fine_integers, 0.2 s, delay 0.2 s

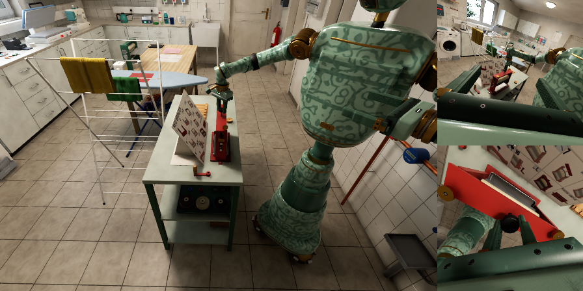R 269 -503 264, -1 0 -100, -5 -100 0, 32. L 437 102 593, -21 -98 -7, -98 20 9, 110. Base. Camera 1022 150 834, -58 -51 -64, -68 74 2
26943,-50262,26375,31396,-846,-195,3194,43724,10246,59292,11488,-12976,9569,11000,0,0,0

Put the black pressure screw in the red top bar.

26951,-50347,26127,29077,-11735,-170,0,43828,10212,59262,11491,-12967,9561,11000,9,1,4
